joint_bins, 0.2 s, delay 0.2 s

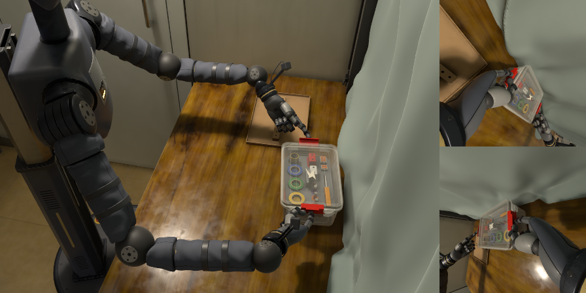R joints 19 36 2 69 93 -70 37, 582 -325 129, 6 99 -16, 83 -14 -54, 0, tips 33 78 94, 25 118 118, 5 40 64, -10 38 58, -22 37 55. L joints 44 8 -35 60 75 -51 77, 667 -54 148, -3 -100 -5, -65 -2 76, 0, tips 33 -78 94, 32 -116 119, 5 -40 64, -10 -37 59, -22 -38 54. Torso joints 697. Base. Camera 319 -1022 1123, 8 69 -72, 99 -16 -4

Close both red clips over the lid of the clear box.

128 127 127 129 127 129 129 0 128 128 128 129 126 128 128 128 128 128 128 128 128 128 128 128 127 127 128 127 129 129 0 128 128 128 128 128 128 128 128 128 128 128 128 128 128 128 128 128 128 128
